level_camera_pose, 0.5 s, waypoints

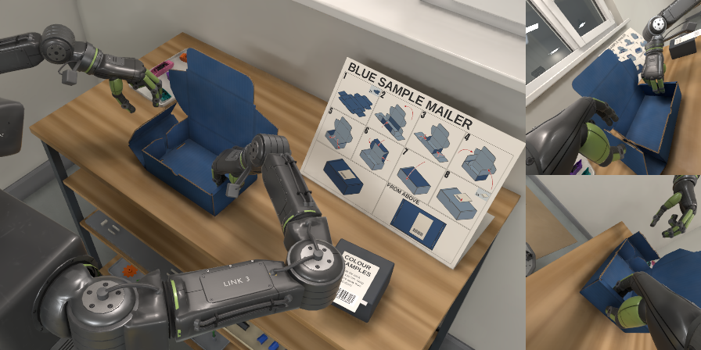R -73 953 842, 5 99 13, -82 -3 57, 3, tips 16 42 123, 24 61 125, 7 60 124, -10 43 56, -22 42 51. L -278 822 987, 25 97 -2, -95 24 -19, 41, tips 15 -19 124, 23 -75 125, 7 -75 126, -10 -40 66, -22 -39 60. Base. Camera 999, 0 73 68, 100 0 0
R482738461505599513418497557003t500500500i500500500m500500500r500500500l500500500 L431706497525597498405524481041t500500500i500500500m500500500r500500500l500500500 B500500500

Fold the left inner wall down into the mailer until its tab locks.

R482740461505599513418497557001t503530484i497484494m498486494l501498501 L423709507531595490406532511042r499500499l500500499
